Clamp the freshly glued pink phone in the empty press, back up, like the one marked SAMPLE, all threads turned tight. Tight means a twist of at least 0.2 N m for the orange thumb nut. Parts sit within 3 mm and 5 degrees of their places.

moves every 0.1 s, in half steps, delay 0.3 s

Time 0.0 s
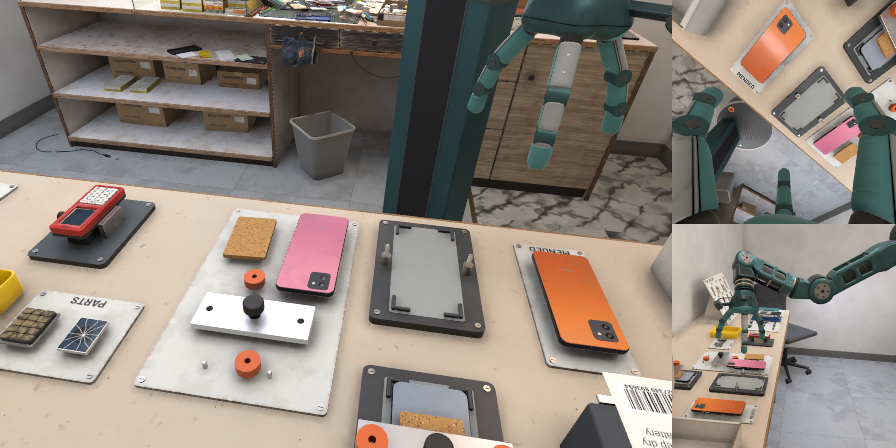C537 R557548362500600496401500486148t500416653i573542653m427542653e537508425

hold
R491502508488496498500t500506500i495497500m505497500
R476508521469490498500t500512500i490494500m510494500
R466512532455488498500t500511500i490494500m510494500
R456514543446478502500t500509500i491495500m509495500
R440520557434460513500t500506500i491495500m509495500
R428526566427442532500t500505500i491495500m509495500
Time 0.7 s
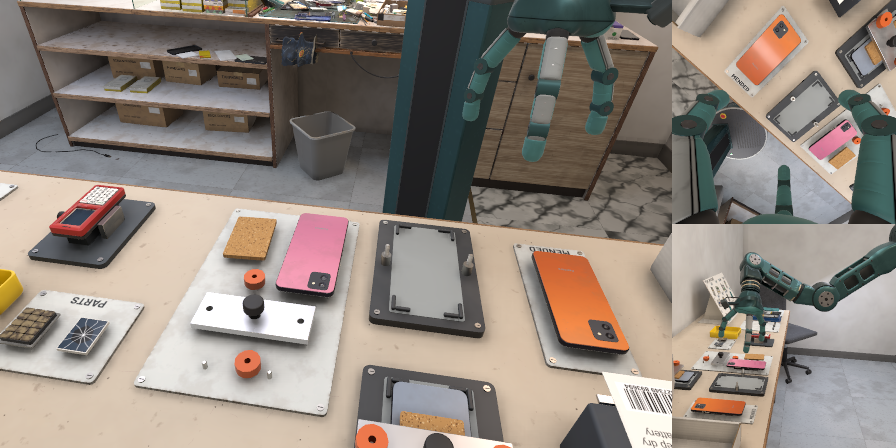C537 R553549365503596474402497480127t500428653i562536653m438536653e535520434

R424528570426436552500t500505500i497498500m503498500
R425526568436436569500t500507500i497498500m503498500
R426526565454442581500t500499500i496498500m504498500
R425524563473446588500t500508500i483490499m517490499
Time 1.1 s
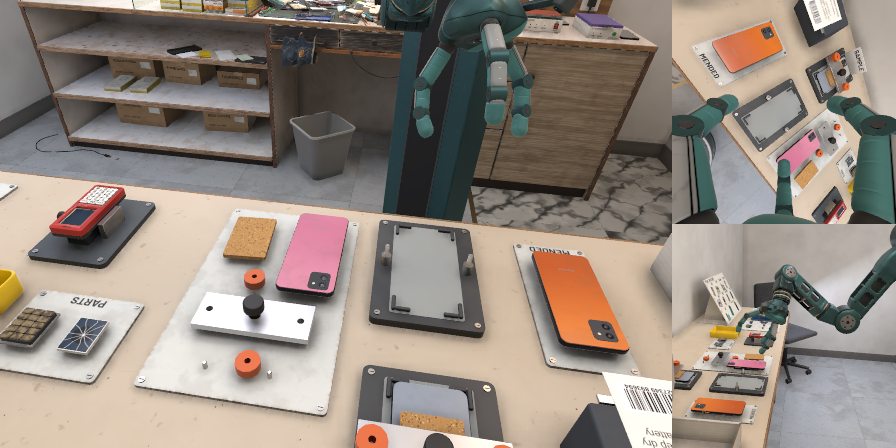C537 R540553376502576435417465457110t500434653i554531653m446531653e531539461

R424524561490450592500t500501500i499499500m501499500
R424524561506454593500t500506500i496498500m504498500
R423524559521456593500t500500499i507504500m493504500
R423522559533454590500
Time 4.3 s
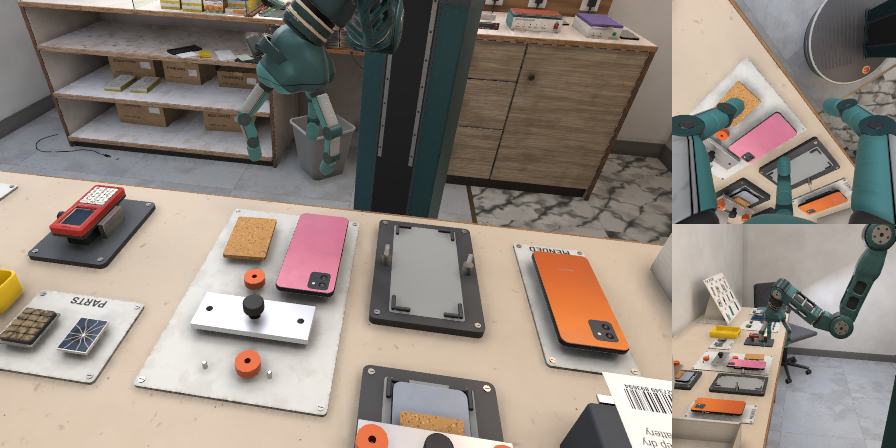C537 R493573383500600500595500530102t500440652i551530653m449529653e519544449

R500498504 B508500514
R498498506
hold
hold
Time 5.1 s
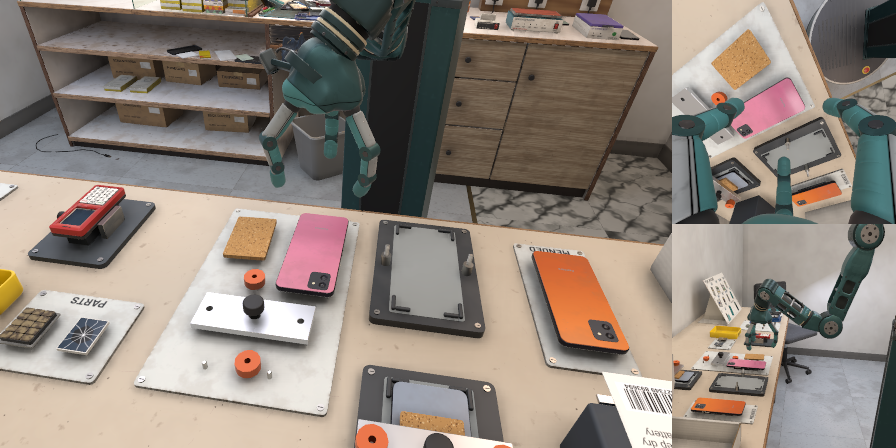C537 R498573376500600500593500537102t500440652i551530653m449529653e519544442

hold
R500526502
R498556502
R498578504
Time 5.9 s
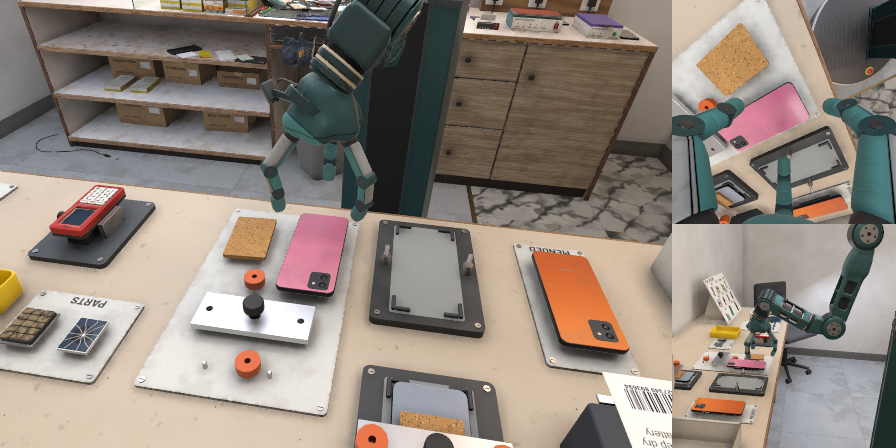C537 R498588376500600500593500537102t500440652i551530653m449529653e519545446

R500524500
R500512500
hold
hold
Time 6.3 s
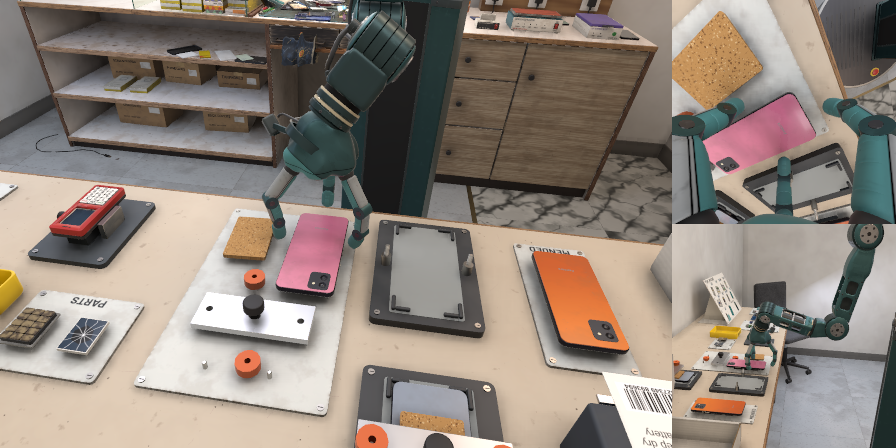C537 R498595376500600500593500537102t500440652i551530653m449529653e519546448

hold
Rt500507500i496497500m504497500
Rt500513500i491495500m509495500
Ri490494500m510494500
Rt500510500i490494500m510494500
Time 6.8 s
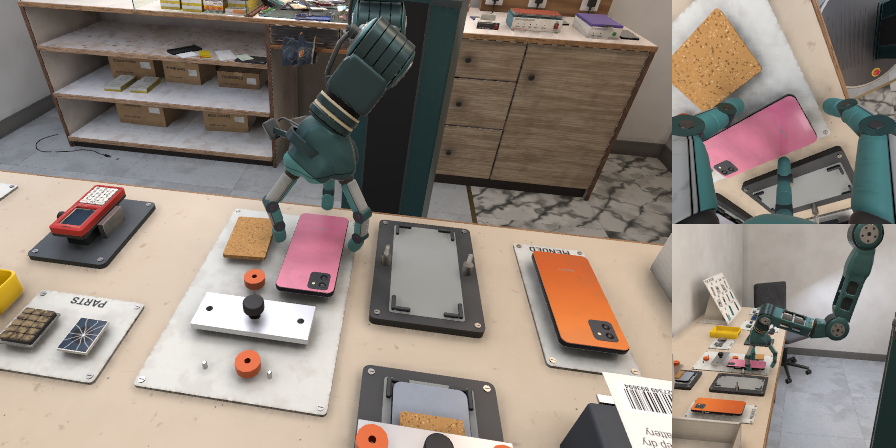C537 R498595376500600500593500537096t500444652i549528653m451528653e519546448

Rt500499500i499500500m501499500
Rt500505499i495497499m507496499
Rt500511498i490494497m514492497
R500500500t500514498i485492497m518489497
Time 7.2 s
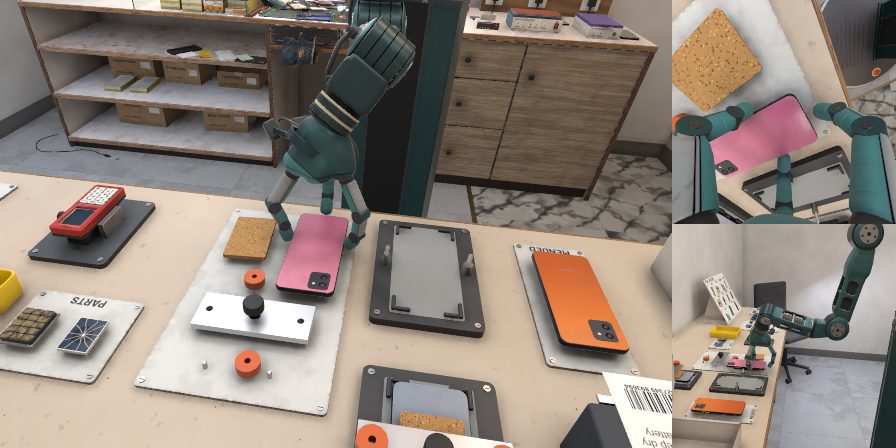C537 R498595376500600500593500537081t500451653i540523653m455526653e519546448

R500490500
R500474500t500517497i491494498m520488496
R512460496
R536450493m520488496
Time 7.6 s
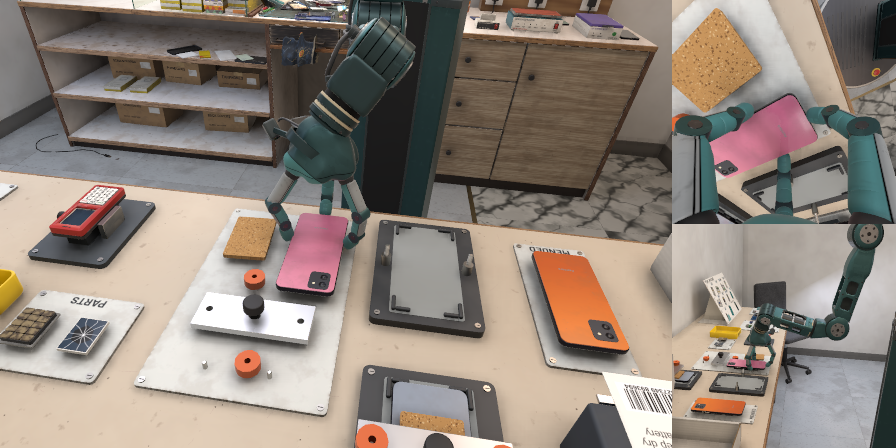C537 R498595376500600500593500537074t500452652i533519651m457525652e519546448

R560456492
R580476491
R588494489
R593500487
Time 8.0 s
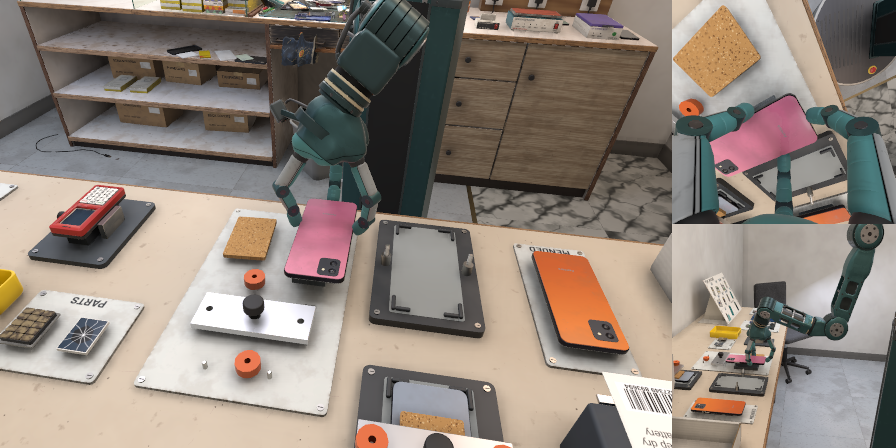C537 R504586375500600500593500537074t500452652i533519651m457525653e521545446

R590502489m520487496
R586500489m520487496
R574500491m519487496
R556500492m519487496
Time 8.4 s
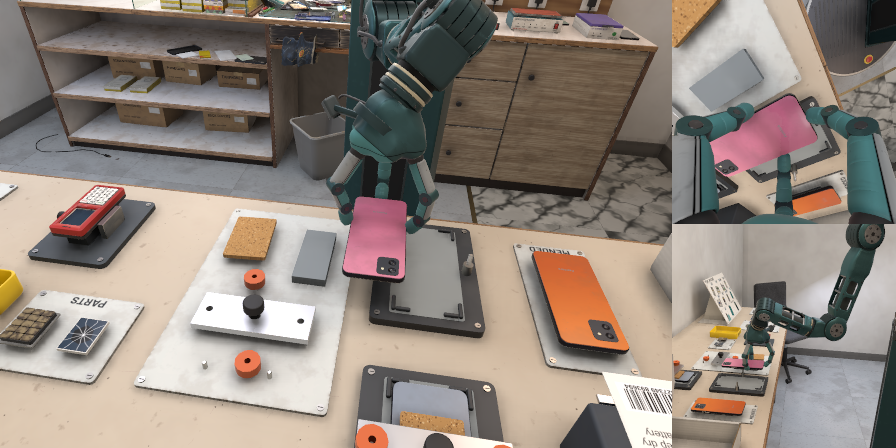C537 R523586373499600500593501537074t500452652i533519651m457525653e525544442

R534500495m519487496
R516498499m519486496
Rm519486496
Rm519486496
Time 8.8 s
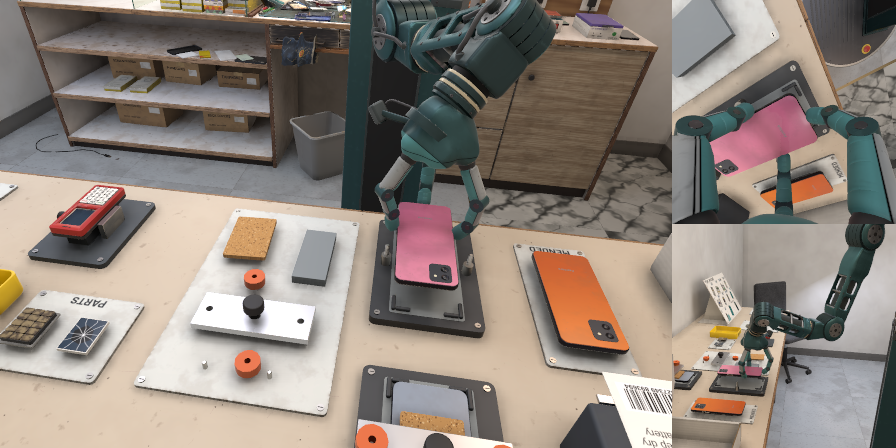C537 R535586372499600500593501537074t500452652i533519651m457525653e529543439

Rm519486496
R498506500m519486496
R500516500m519486496
R500526502m519486496
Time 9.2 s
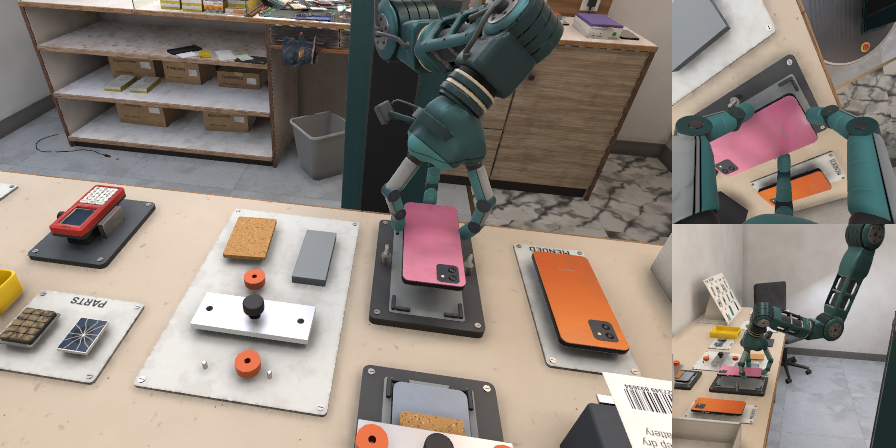C537 R535586372500600500593500537074t500452652i533519651m457525653e530543439

R500530502m519485496
R500530500m519485496
R500524500m518485496
R500520500m518485496
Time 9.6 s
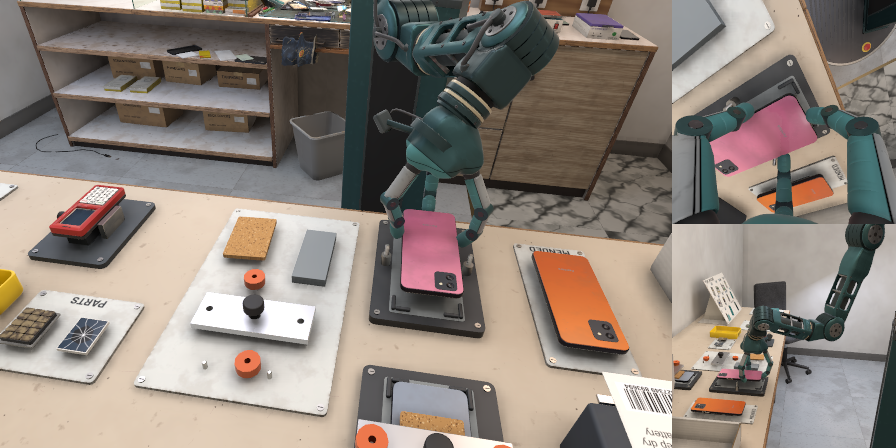C537 R535591372500600500593500537074t500452652i533519651m457525653e529543440

R500514500m518485496
R500510500m518485496
Ri492494498m518484496
Ri492494498m518484496
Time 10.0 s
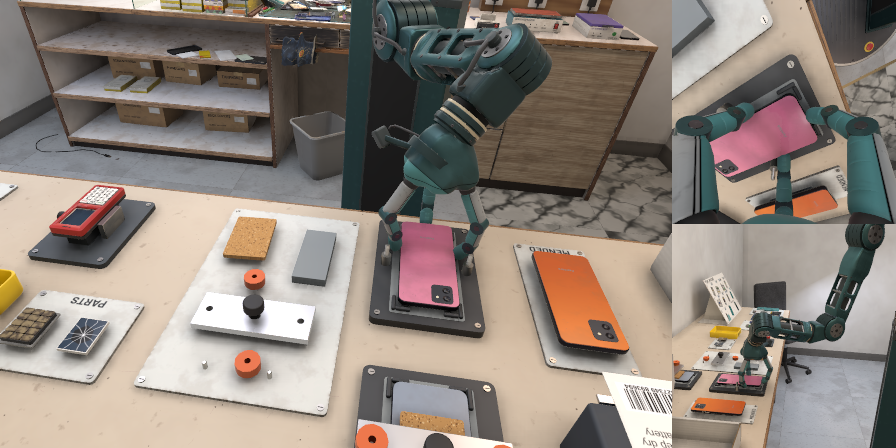C537 R535596372500600500593500537074t500452652i533519651m457525652e529543440

Ri492494498m518484496
Ri492494498m518484496
Rt500508499i496497499m509492499
Rt500501500i499500500m500500501
Rt500499500i501500500m499500500
Rt500499500i501501500m499501500
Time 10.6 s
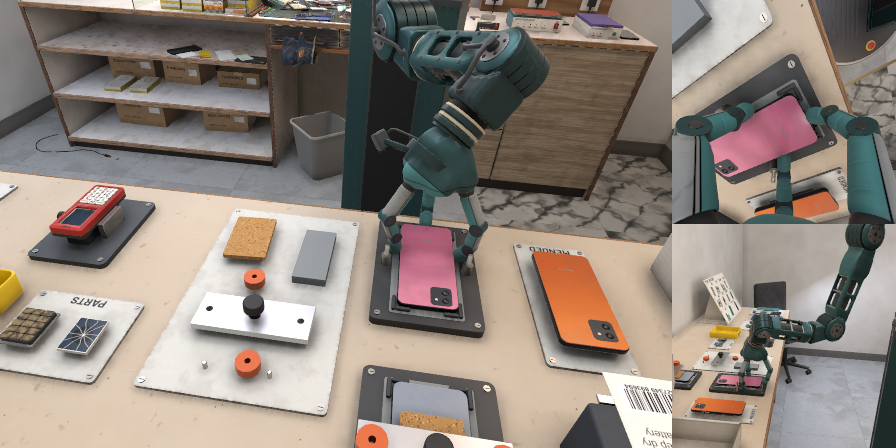C537 R535596372500600499593500537075t500451652i533519651m456525653e529543440

Rt500498500i502501500m498501500
Rt500498500i503502500m497501500
Rt500492500i512507501m492505500
Rt500491500i514508501m490506500
Rt500495500
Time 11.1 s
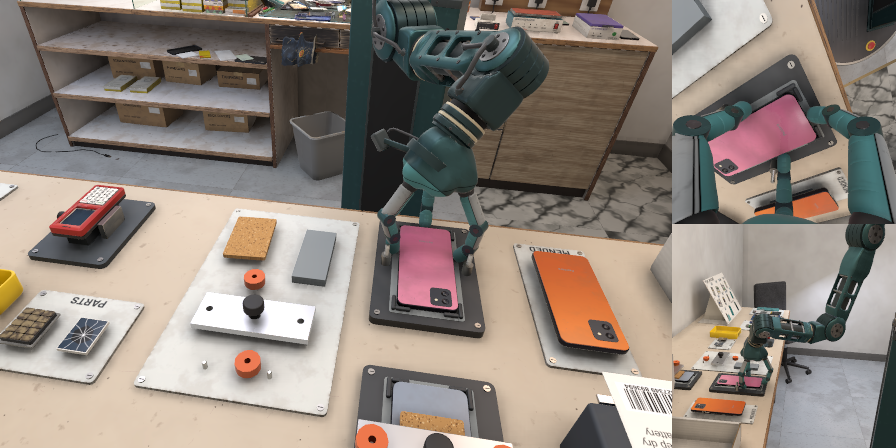C537 R535596372500600499593500537079t500448652i535520651m455526652e529543440

Rt500501500i507504500m499501500
R500484500t500502500m503499500
R500452500i501501500
R482432499m503498500
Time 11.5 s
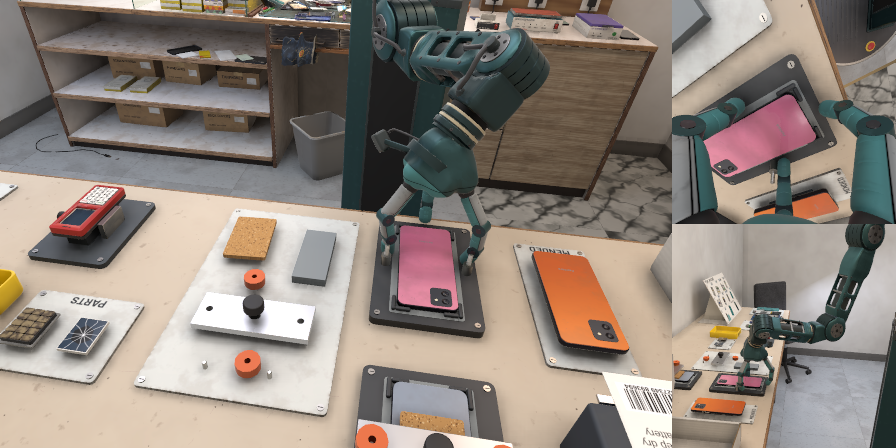C537 R535596372500600500593500537101t500441652i548528652m446531653e529543440

R452430502
R418450505502498500500
R396478506502496500500
R384498506500496500500
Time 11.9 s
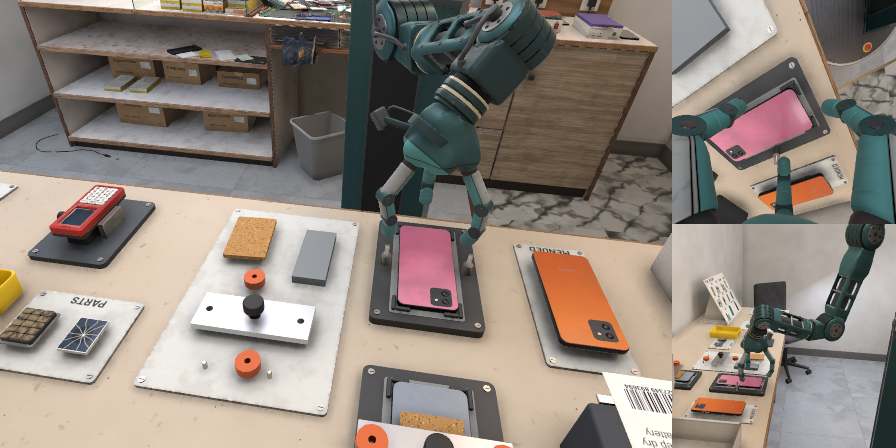C537 R529583372500600499593500537098t500442652i550529652m450529653e528543440

R382504506500496500500
R384504506500496502500
R384506506500496502500
R384506506500496502500
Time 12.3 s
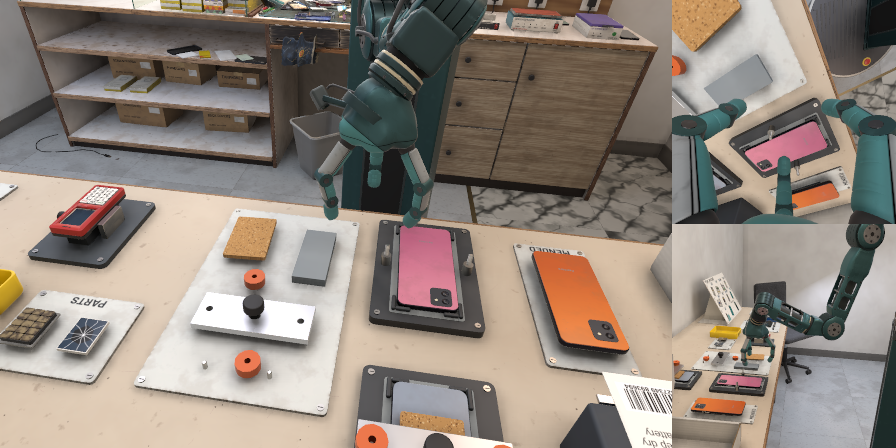C537 R509582373501600500592499540098t500442652i550529652m450529653e521545443

R384504506500496502500
R398502504498496502500
R420502503
R450502504
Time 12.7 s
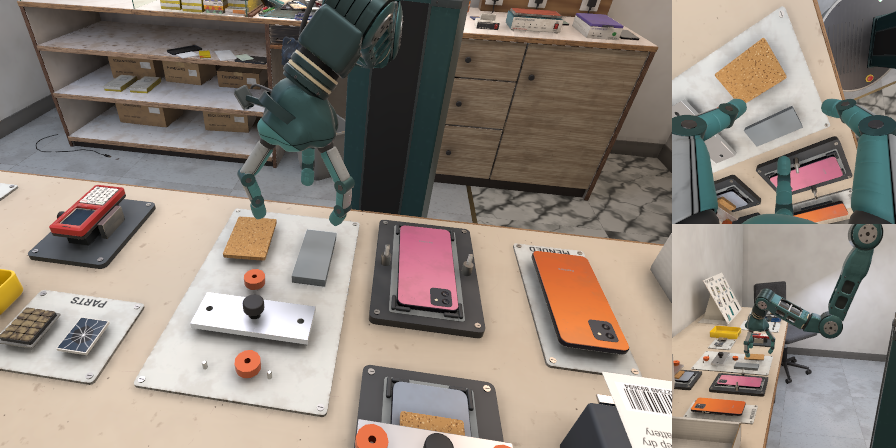C537 R482583374500600501590499543098t500442652i550529652m450529653e515544443

R478500501
hold
hold
hold
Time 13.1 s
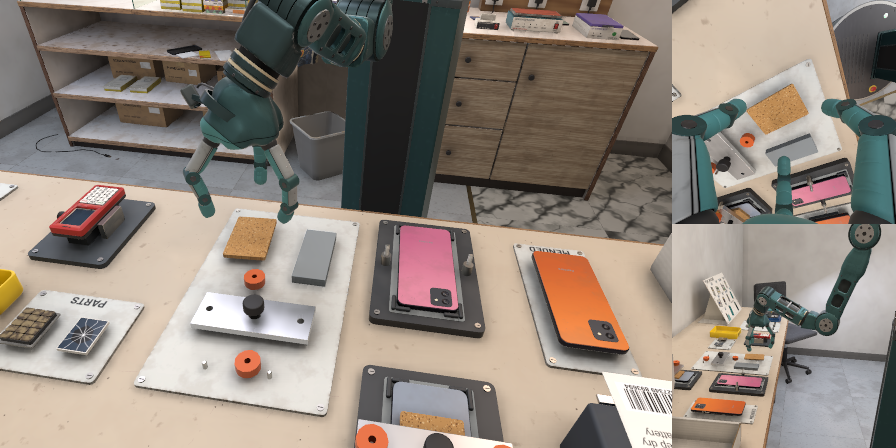C537 R473583375500600500590500543098t500442652i550529652m450529653e512544442

R500526500500498500500t500504500i495497500m504498500
R500550502
R500558504i495497500m504498500
R500546502t500504500m504498500
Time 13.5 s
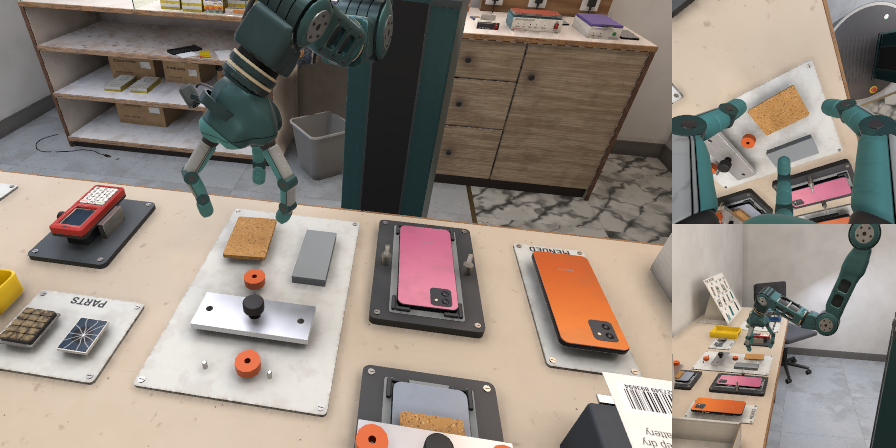C537 R473587375500600500590500544094t500445652i547527652m452528653e512544442

R500534500i495497500m505497500
R500524500t500501500i499500500m502499500
R500514500t500503500i496498500m504498500
Rt500501500i501501500m499500500
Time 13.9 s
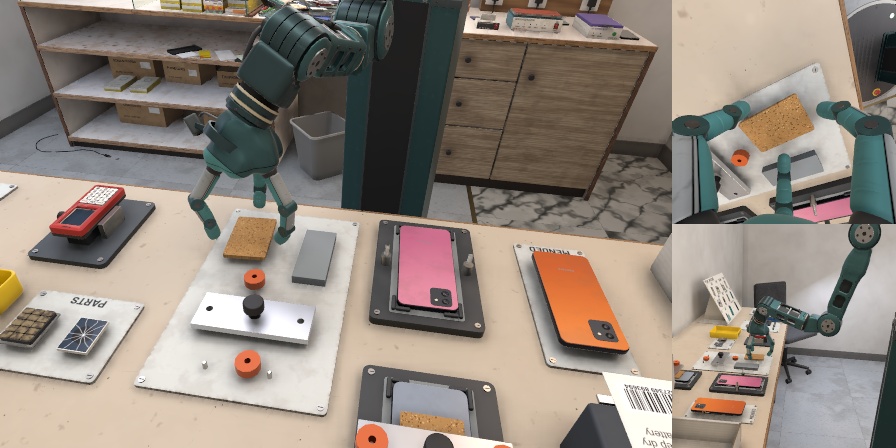C537 R473596375500600500590500544083t500449652i542525652m457525653e513545444

hold
hold
Rt500506500i496498500m504497500
Rt500511500i493496500m509495500
Rt500502500i497498500m503498500
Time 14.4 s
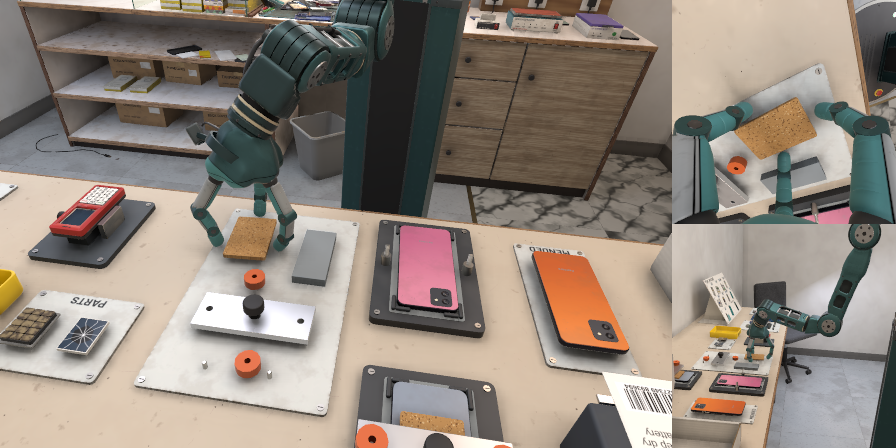C537 R473597375500600500590500544083t500450652i543525652m457525653e513545444

Rt500503499i494497499m505497499
Rt500503500i497498500m503498500
Rt500503500m503498500
Rt500503500i498499500m504498500
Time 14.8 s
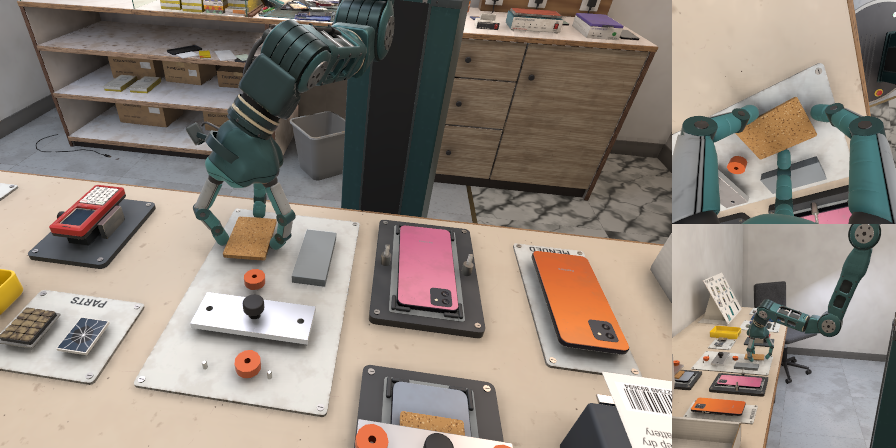C537 R473597375500600500590500544070t500456652i538522652m463522652e513545444

Rt500504499i497498499m505497499
R500490500
R500472500i497498500
R514454497m505497499
R536444491500502500500
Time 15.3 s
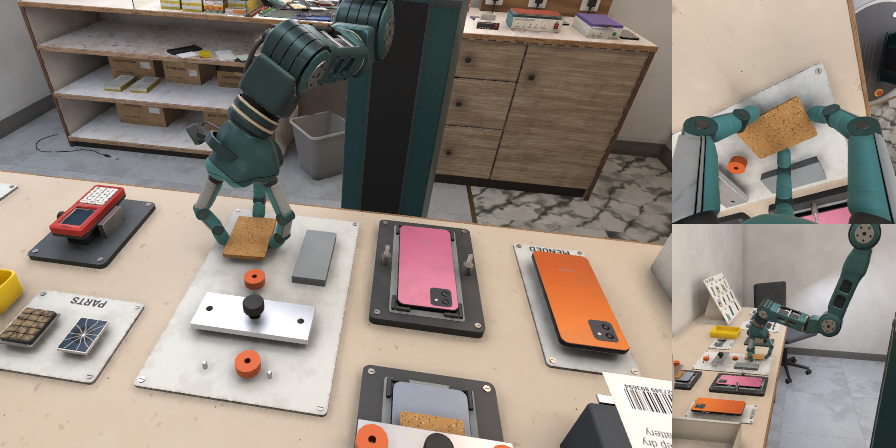C537 R473596375500600500590500544065t500459652i535520652m465520652e513545444

R565452486
R585474481
R597494480502504498500
R599502480
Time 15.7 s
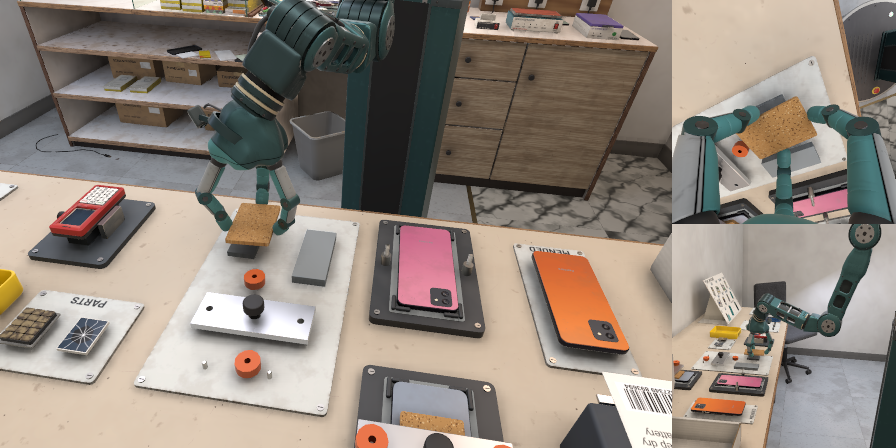C537 R478587374500600500590500543065t500459652i534520652m465520652e514544443

R597502480500504500500
R597502480500504500500
R597502480
R599500480500504498500
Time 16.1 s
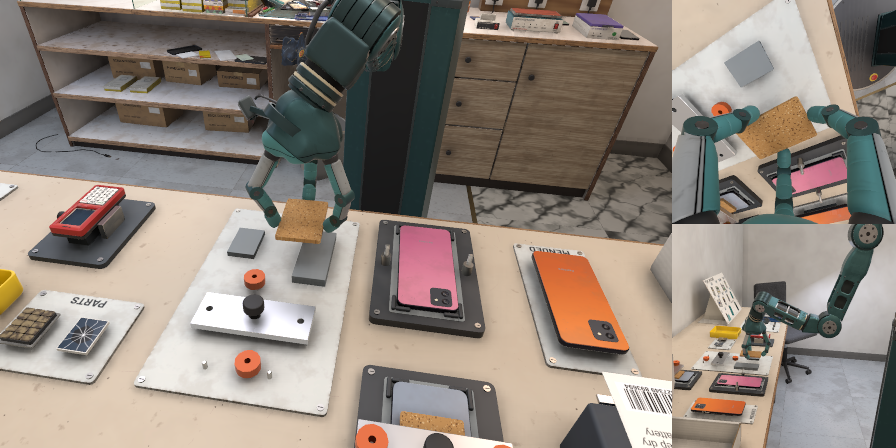C537 R497586370500600500591500542065t500459652i534520652m465520652e519544441

R597500480
R595500479500504498500
R583502483
R564500488500502500500
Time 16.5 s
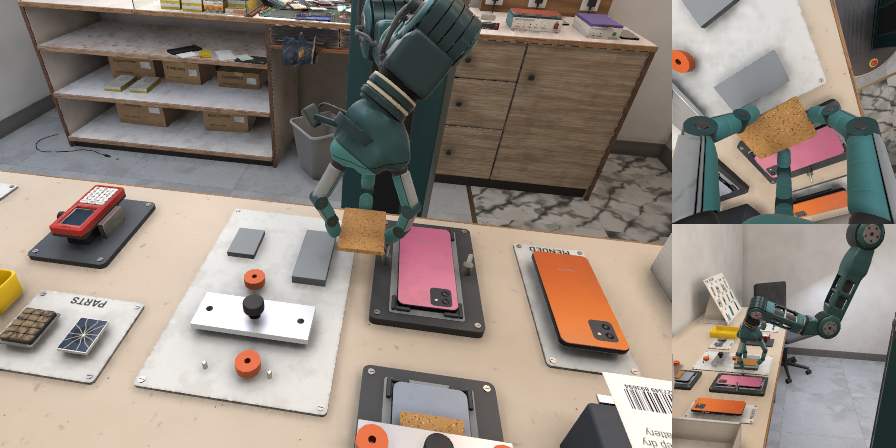C537 R517586366500600500592500539065t500459652i534520652m465520652e525542436

R538500491
R516500497
R504500500500500498500
hold
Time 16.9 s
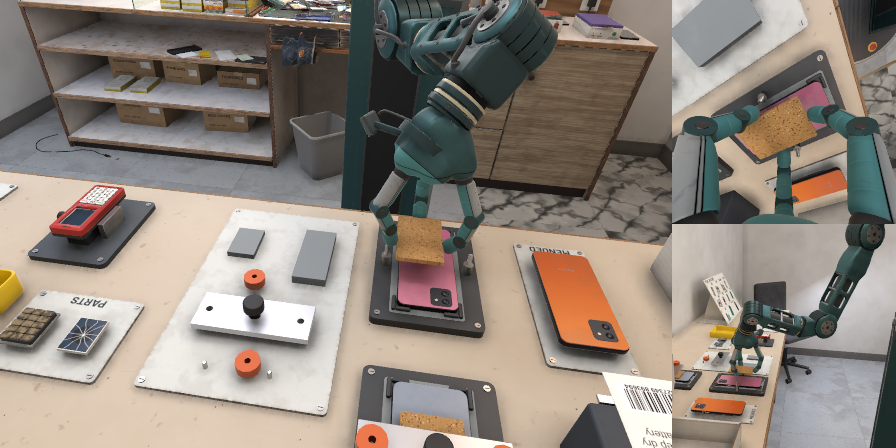C537 R533586363499600500593501537065t500459652i534520652m465520652e531540431

R498500500
hold
hold
R498500498
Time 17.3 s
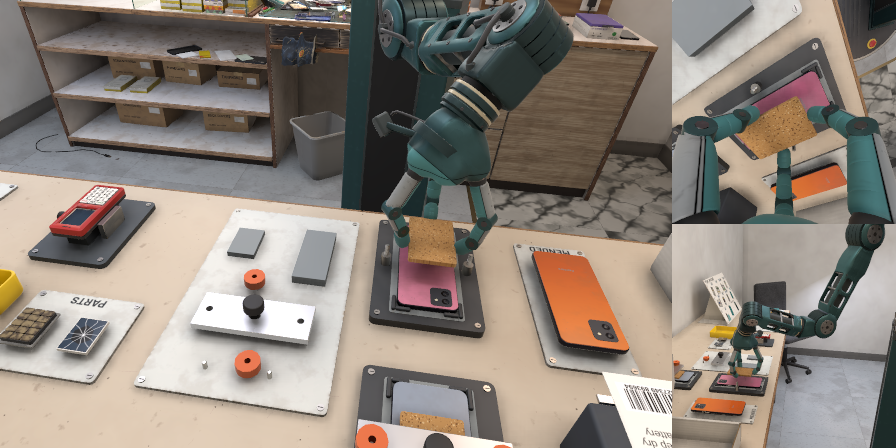C537 R534586363500600500593500537065t500459652i534520652m465520652e531540431

hold
hold
hold
R502512502
